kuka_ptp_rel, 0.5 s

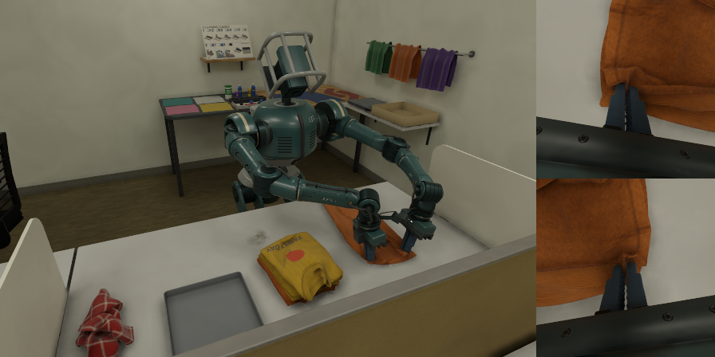R joints 83 10 -90 59 89 -77 -30, 575 -12 18, 5 16 -99, 98 -19 1, 5. L joints 80 16 -82 50 -91 85 -70, 604 117 19, -3 -17 -99, -98 21 0, 4. Torso joints 259. Base. Camera 1126 -671 706, -78 42 -46, 47 88 0

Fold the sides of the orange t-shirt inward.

R: PTP_REL {A1 0.22, A2 0.16, A3 0.07, A4 0.69, A5 -0.05, A6 -0.33, A7 0.58}
R: GRIP(0.0)
L: PTP_REL {A1 0.12, A2 0.29, A3 0.03, A4 0.67, A5 0.04, A6 0.16, A7 0.39}
L: GRIP(5.2)
